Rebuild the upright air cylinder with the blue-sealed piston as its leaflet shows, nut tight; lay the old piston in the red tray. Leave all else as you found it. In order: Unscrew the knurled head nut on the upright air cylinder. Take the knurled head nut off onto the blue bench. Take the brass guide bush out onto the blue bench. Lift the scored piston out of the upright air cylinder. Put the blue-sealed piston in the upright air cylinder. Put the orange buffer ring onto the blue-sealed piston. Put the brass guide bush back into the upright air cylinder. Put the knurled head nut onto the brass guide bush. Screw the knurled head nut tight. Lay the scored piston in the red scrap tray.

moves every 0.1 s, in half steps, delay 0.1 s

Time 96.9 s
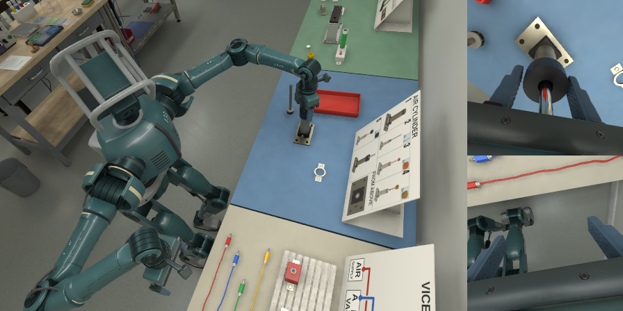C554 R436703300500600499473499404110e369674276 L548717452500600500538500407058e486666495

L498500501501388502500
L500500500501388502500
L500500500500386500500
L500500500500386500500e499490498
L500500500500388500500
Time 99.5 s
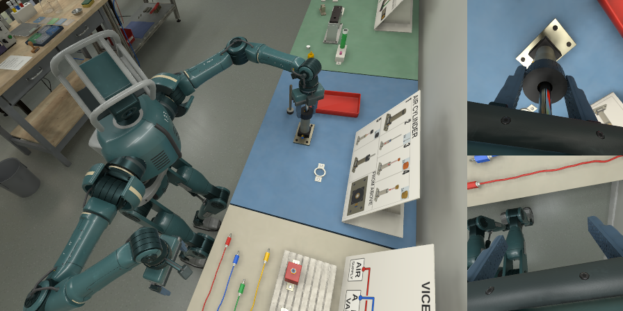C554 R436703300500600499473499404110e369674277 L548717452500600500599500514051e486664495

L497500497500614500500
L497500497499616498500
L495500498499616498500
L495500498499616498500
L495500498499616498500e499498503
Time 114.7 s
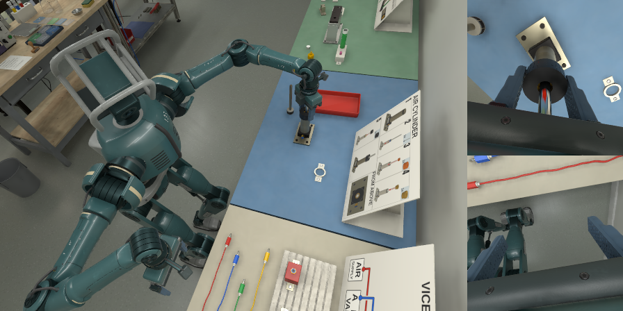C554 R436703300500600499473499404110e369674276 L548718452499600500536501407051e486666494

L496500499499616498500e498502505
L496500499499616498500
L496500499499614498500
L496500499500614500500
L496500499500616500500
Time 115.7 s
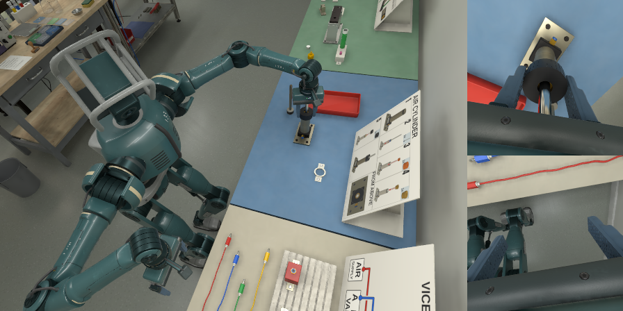C554 R436703300500600499473499404110e369674276 L548718452500600500401500513051e487668495

L496500501499616498500
L498500501499614498500
L498500501499614498500e499498503
L498500501499614498500
L498500501499614498500
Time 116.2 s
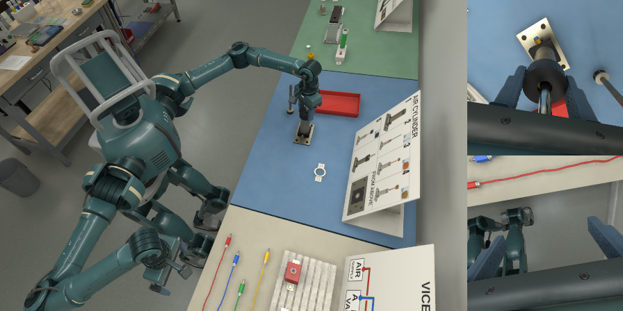C554 R436703300500600499473499404110e369674276 L548718452500600501461499592051e487669495

L498500501499616498500
L498500501499608498510
L498500501497568499507
L497500499498526501500
L500500500500506500500
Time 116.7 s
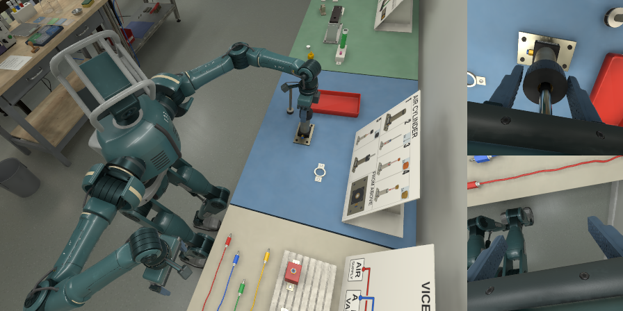C554 R436703300500600499473499404110e369674277 L547718452500600500540500592058e487670495

L502500499500494500500
L500500500500454500500
L500500500500412500500
L500500500500392500500e500492500
L500500500500388500500
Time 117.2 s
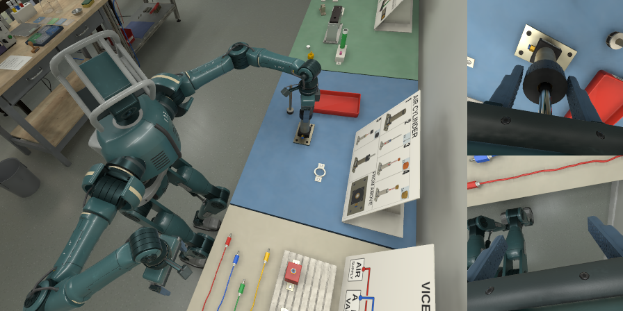C554 R436703300500600499473499404110e369674277 L547718452500600500500500600058e487670495

L500498500500386500500
L501500502500386500500
L501500502500388500500
L500500500500388500500
L499500498500388500500e501494497
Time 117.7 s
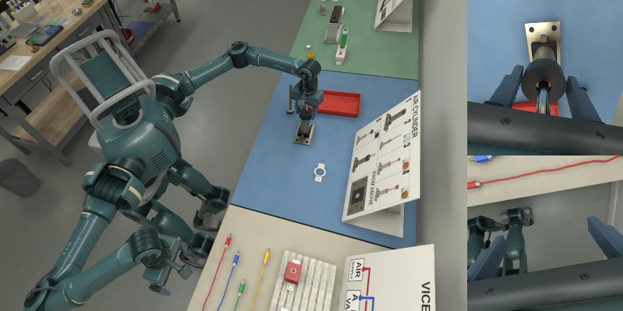C554 R436703300500600499473499404110e369674276 L547718452500600500414500551058e486669495

L499500498500388500500
L500500500498386501500
L501500502498386501500
L500500500501388502500e497492499
L500500500501388502500
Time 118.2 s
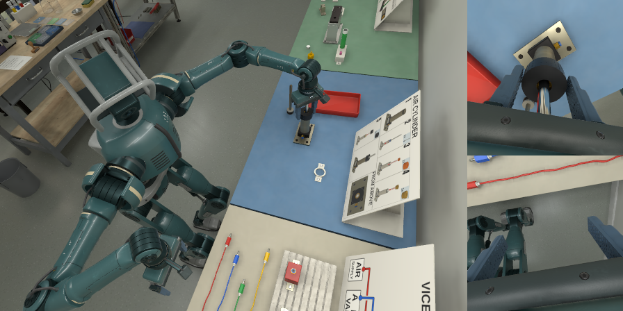C554 R436703300500600499473499404110e369674277 L547718452500600500413500451058e486668495

L500498500500388500500
L500500500500386500500
L500500500500386500500
L500500500500388500500
L500500500500388500500e501492497
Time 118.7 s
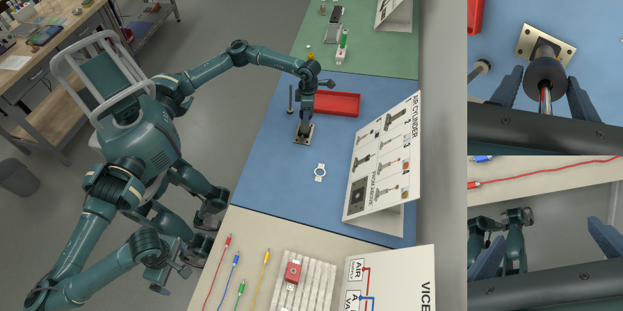C554 R436703300500600499473499404110e369674277 L547718452500600500497500400058e486667495

L500500500500388500500
L500500500500388500500
L500500500499386503500
L500500500499386503500
L500500500500388500500
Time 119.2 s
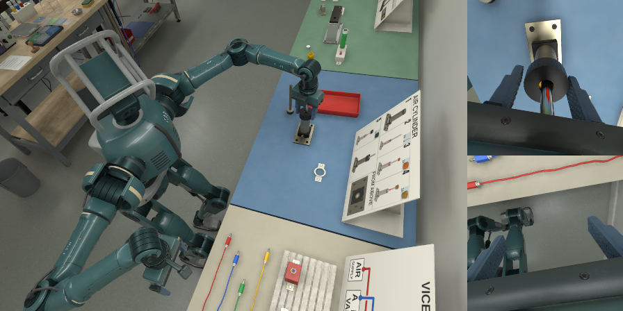C554 R436703300500600499473499404110e369674277 L548718452500600500585500447058e486666495

L500500500500388500500e499488498
L500500500501388502500
L500500500501388502500
L500502500500394500500
L500500500500432500500
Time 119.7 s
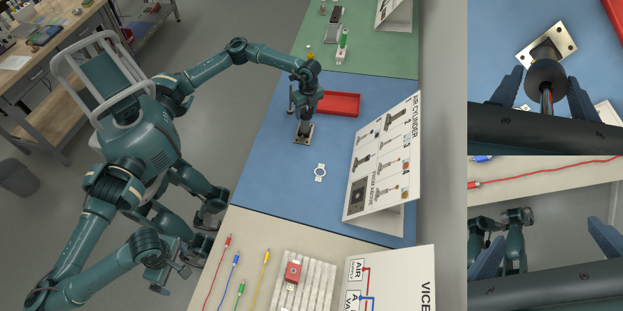C554 R436703300500600499473499404110e369674277 L548718452500600500589500545058e486664494

hold
L500500500500496500500
L500500500500500500460
L500500500500500500460
L499500498500502500460
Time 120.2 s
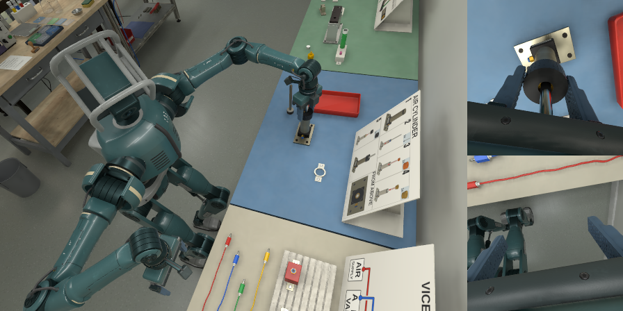C554 R436703300500600499473499404110e369674277 L548718452500600500578500562051e486664494

L499500498500502500490
L499500498500500500490
L497500499500500500490
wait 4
L499500498500546500500
L499500498500592500500
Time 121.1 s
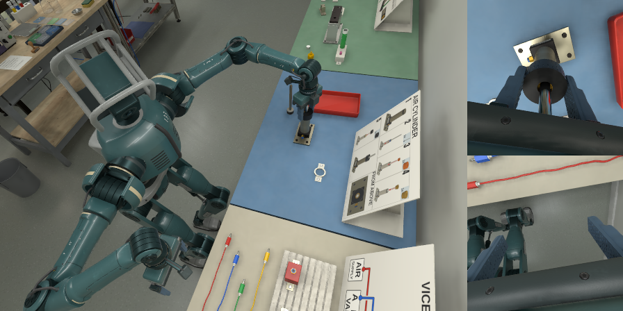C554 R436703300500600499473499404110e369674277 L548718452500600500578500562050e486664494

L497500499500612500500
L497500497500614500500
L497500497499614498500
L497500497499614498500e499500503
L497500497499614498500
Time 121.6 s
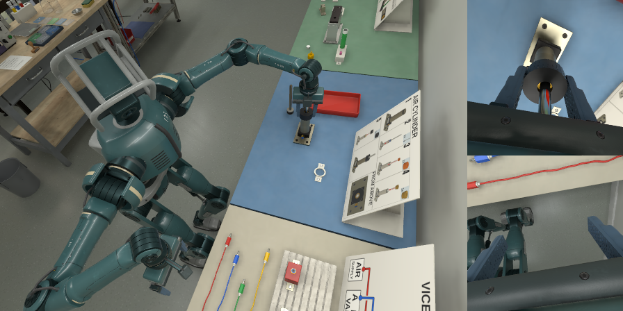C554 R436703300500600499473499404110e369674276 L548718452500600500597500474050e486666495

L497500497499614498500
L495500498499614498500
L495500498499614498500
L495500498500614500500
L496500499498610501500
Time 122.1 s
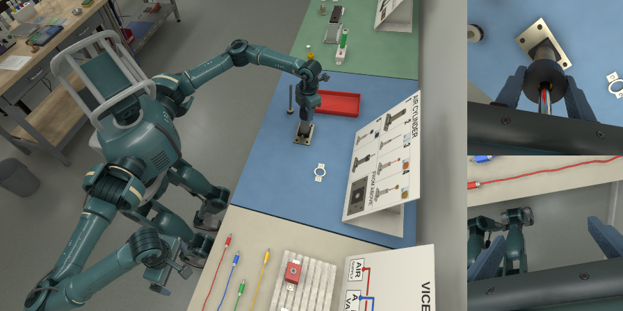C554 R436703300500600499473499404110e369674277 L548718452500600501528501404050e486666495

L496500499498596501500
L496500499500582500500e497494503
L496500499500576500500
L496500499500574500500
L496500501501572502500
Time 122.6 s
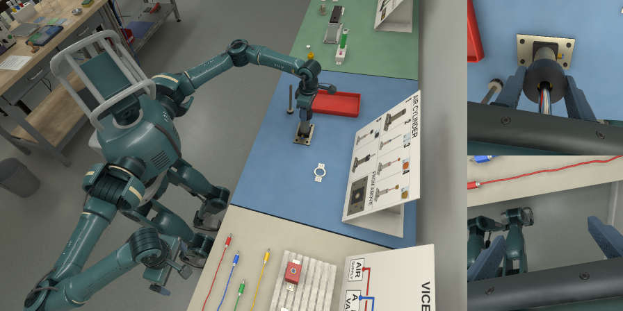C554 R436703300500600499473499404110e369674277 L548718452501600500448500415050e486667495

L496500501501574502500
L496500501500576500500
L497500499500572500500
L497500499500550500500
hold
